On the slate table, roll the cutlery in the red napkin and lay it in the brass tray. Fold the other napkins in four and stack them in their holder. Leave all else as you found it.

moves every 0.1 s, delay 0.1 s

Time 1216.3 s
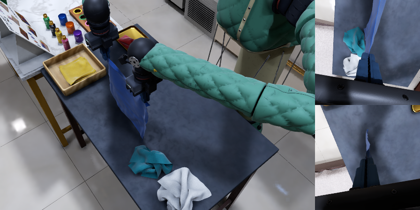C554 R453701449500600500579499561002e442640575 L491701399500600500580500560002e602635339

R509507509 L509500509
R513511512 L513502512
R518515514500500499500 L517505515501500499500
R519515516501500499500 L519506517
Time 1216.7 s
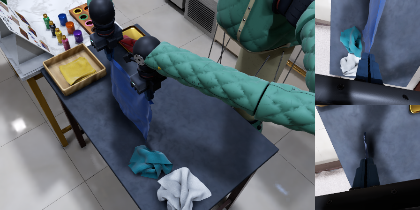C554 R458706453501600500579499561002e442643578 L496702403500600500580500560002e605636338

R520515517501500499500e499509506 L520508517501500498500
R521515517501500498500e500506504 L520509517
R522514517501500498500e500508505 L521511518501500498500e499507499
R522514518501499498500 L522513518502500498500e500507499
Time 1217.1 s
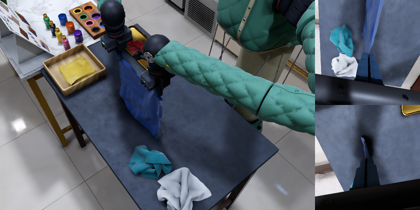C554 R466713459503600502579497561002e442645582 L504707409503600501580497560002e607638338

R522512518501499498500 L522513518
R522513518502499498500 L523515518501500498500
R522513517502499498500 L523515518502500498500
R521514516501498498500 L521515516502500498500
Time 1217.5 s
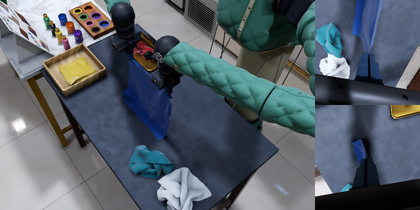C554 R475719466505600504578493562002e442648586 L514713416505600504580494560002e609640337

R522515517501498498500 L521515516502500498500
R521515517502498498500 L521515517501500498500e497507500
R521515517502498498500 L521515517501500498500
R521517517501498497500 L521516517501500498500
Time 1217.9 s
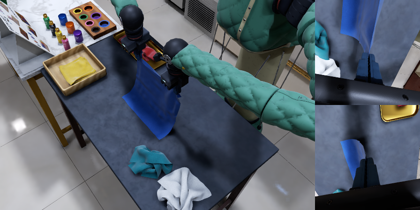C554 R484726473508599506576490564002e442652589 L522720423508600506579491560002e610643336

R520517516501498497500e500510503 L521516517502500497500
R521517516501498497500 L520517517502500497500
R520517516502498498500 L520518516502500498500
R520519516502498498500 L520519515502500498500
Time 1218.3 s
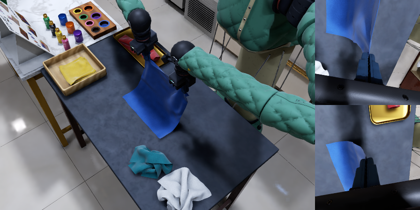C554 R493733480511599509574486566002e442656591 L531728429511599508579486560002e610648336

R519519515502498497500 L519519515502500497500
R519519515502497497500 L518519515502500497500
R516518513501497497500 L516517513502500497500e494509501
R514515511501498497500 L514515511502500498500e497508500
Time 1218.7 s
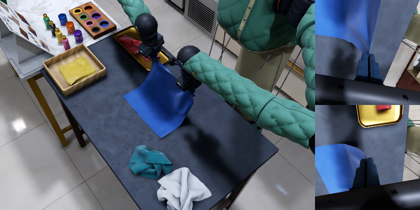C554 R500742485515598512571481568002e443662592 L538736435515598511578481560002e609653336

R510511508501499498500 L510511509
R507507505501499499500e499503498 L507506505501500499500
Re499498497 L503501502
L502500501
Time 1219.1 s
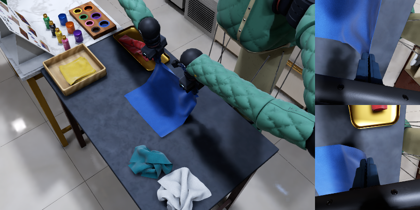C554 R503745487517598513569479569002e443664592 L541740437516598513578479559002e608655336

hold
hold
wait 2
R501499502
L502498501
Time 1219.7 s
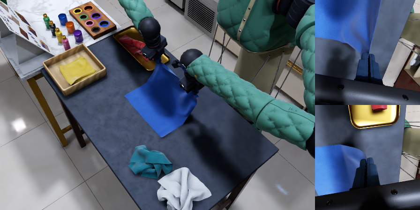C554 R503745487517598513569479569002e443664592 L541740437516598513578479559002e609655336

hold
R501498501
hold
hold
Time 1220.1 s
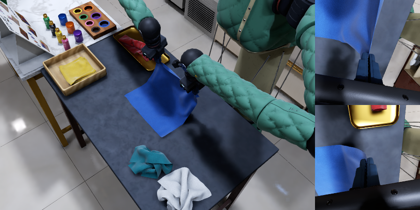C554 R503745487517598513569479569002e443664592 L541740437516598513578479559002e609655335

hold
R500501500 L499502501
R499504499 L498505499500500499500
R496509498501501499500 L495509497501500498500
R493511496502501498500 L491512494
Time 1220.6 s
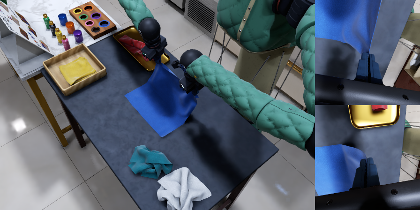C554 R502747487517598513569479569002e443665591 L540741437517598513578478559002e608656336

R489512492502502497500 L487514491502500498500
R485511489502503498500 L484512488502500497500
R483510488502503498500 L482510487502500497500
R483507487503503498500 L481508486502500498500e490504503
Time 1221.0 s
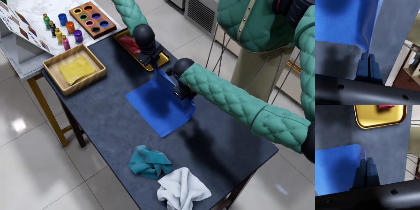C554 R497752483521596516571474566002e442668588 L534747432521596516577474558002e606660336

R483506487503503499500 L481508486502500498500
R484507488502503499500 L481509486501500498500
R484510489502504499500 L482511486501500498500
R484509488502504499500 L482511487501500498500
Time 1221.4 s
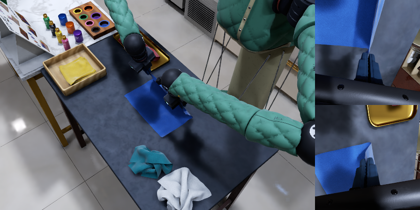C554 R490756478524595519573469561002e442670584 L526752426525595518576469558002e603661337

R484510488502503499500 L482512486502500498500
R485510489502502498500 L482512487e487508504
R485510489502501498500 L483513487501500499500e485508505
R485510489501501499500 L483513488501500498500e485510505
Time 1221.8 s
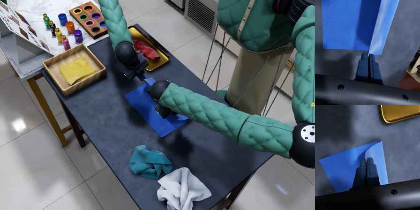C554 R483761472528594521574465557002e442673579 L518757420527594521575466557002e599664338

R486510490501501498500 L484514488502500498500e484511506
R486511490502500498500 L484515488502500498500
R487512490502500498500 L485517489501500498500
R487512491502500498500 L486516490501500498500
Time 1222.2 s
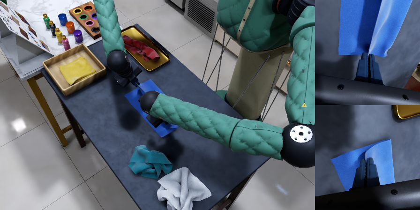C554 R476766467531592523574462556002e442676573 L511764414530592523574462556002e594668340

R488512492501500498500 L487516491501500498500
R490510493501500498500 L489513492501500498500
R493506495501500499500 L493510495501500499500
R497503498 L496505498
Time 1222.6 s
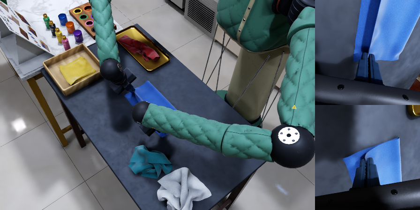C554 R471771463534591525572458555002e443679569 L505772410534591525572458555002e591672342

R499501500 L499501500
hold
hold
L500499501
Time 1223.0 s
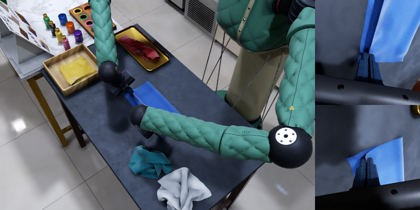C554 R471772463534591525572458555002e443679569 L505772410533591525572458555002e590672342

hold
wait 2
R501498501500500500510 L501498501500500500506
R501498501500500500506
L500498501
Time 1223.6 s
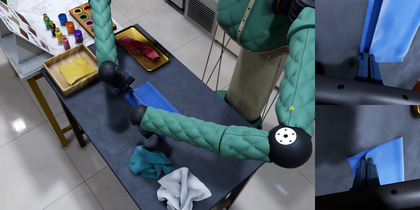C554 R471772463534591525572458555002e443679568 L505772410533591525572458555002e590672342

R500499501
R499497500500500500516 L499496500500500500516
R498493499 L498492499
R496486498500500500523 L496486498500500500508e493494502
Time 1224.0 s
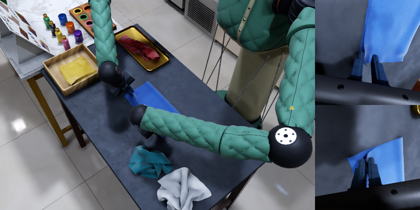C554 R470770463534591526572458555022e443679568 L504771409533591526572458555021e590672342

R495480497 L495480497
R497476495498497500503 L498476498498497500500
R501474492495492501500e499490492 L505475502495492500500
R505476490492488501500e499490492 L511477505492488501503
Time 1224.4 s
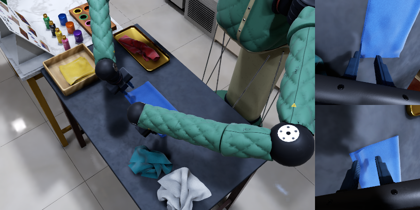C554 R469763461533591525571459558032e442674568 L503764408533591525571459558029e592666341

R507482489491485502500 L513483506491485502500
R507488489490484502500 L514488507490484502500
R507491489491484502500 L513492508491484502500e505492498
R507493489492483502500 L513493508492483502500e506493498
